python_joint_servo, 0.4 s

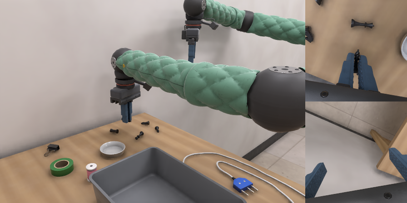R joints 102 39 -88 102 100 -97 63, 772 -132 244, 0 0 -100, 0 100 0, 110. L joints 88 27 -87 69 87 -90 21, 977 144 63, 0 0 -100, 36 93 0, 9. Torso joints 549. Camera 718 886 413, 20 -92 -34, -98 -21 0
right.servo_j([1.775, 0.683, -1.533, 1.773, 1.751, -1.698, 1.105])
right.gripper.move(0.110)
left.servo_j([1.528, 0.465, -1.527, 1.201, 1.519, -1.572, 0.371])
left.gripper.move(0.009)
torso.move(0.549)

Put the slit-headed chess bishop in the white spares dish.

right.servo_j([1.777, 0.682, -1.532, 1.770, 1.753, -1.701, 1.104])
left.servo_j([1.540, 0.565, -1.537, 1.192, 1.535, -1.570, 0.264])
left.gripper.move(0.000)
torso.move(0.546)
